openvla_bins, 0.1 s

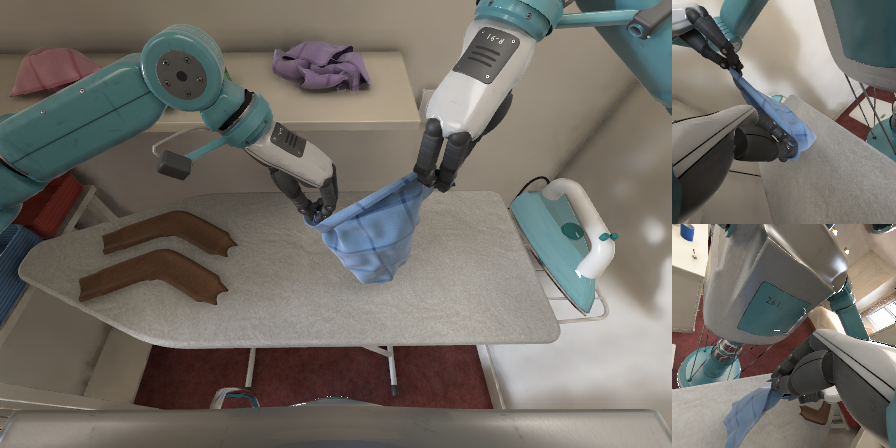R 116 -50 325, 1 59 81, -71 57 -41, 0, tips 14 40 125, 21 49 125, 5 49 127. L -41 -18 434, 1 58 81, -99 -8 7, 0, tips 19 -52 123, 20 -66 125, 4 -51 124. Base. Head 0 54. Camera 1457, 0 -58 -81

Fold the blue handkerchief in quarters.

128 128 128 128 128 128 0 128 128 128 128 128 128 128 128 128 128 128 128 128 128 128 0 128 128 128 128 128 128 128 128 128 128 128 128 128 128
